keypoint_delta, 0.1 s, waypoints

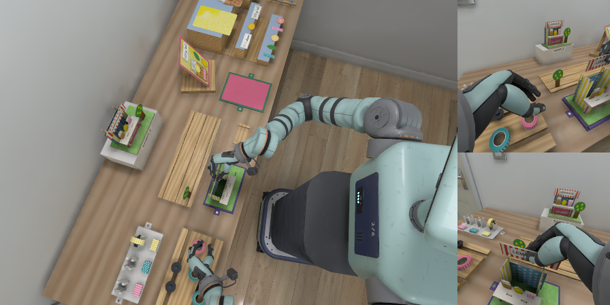R -38 818 159, -26 77 -58, -93 -2 38, 0, tips 13 32 105, 18 43 106, 3 44 105. L -70 846 -48, 20 76 61, 95 0 -30, 15, tips 13 -26 105, 18 -53 106, 3 -53 106. Base. Camera 1809, 0 96 28, 100 0 0

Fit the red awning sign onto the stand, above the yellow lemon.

R515509487499500500499500500t500507498i499496499m500498499 L499500500496501501505501498t500500500i500500500m500500500 B500500500
